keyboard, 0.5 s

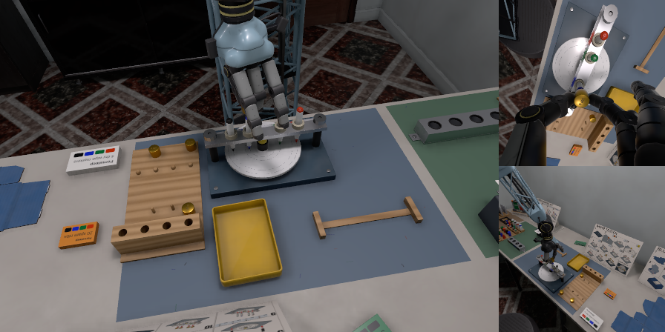R -29 436 543, 3 100 -7, 48 -7 -88, 22, tips 0 -24 175, 30 95 177, 0 21 178, -30 99 175. Base. Camera 620, -4 77 64, 100 6 0

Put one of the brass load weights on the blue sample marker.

> f22 w1 x15
